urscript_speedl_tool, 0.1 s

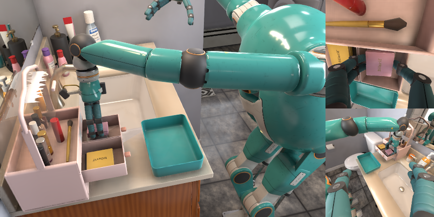R 6 329 964, -33 49 -81, -94 -9 33, 126, tips 0 -75 146, 12 74 147, -12 74 147. L -219 543 665, 2 97 -23, -20 23 95, 56, tips 0 36 145, 12 -37 146, -12 -37 146. Camera 642, -3 59 81, 100 5 0

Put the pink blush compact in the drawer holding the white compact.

speedl(in_tool([0.000, 0.000, 0.000, 0.00, 0.00, 0.00]), a=5) # right
rq_move(0) # right
set_thumb([0.000, 0.000, 0.000]) # right
set_index([0.000, 0.000, 0.000]) # right
set_middle([0.000, 0.000, 0.000]) # right
speedl(in_tool([0.003, -0.010, -0.006, 0.00, 0.00, 0.00]), a=5) # left
rq_move(138) # left
set_thumb([0.000, 0.025, 0.000]) # left
set_index([0.000, -0.023, 0.000]) # left
set_middle([0.000, -0.023, 0.000]) # left
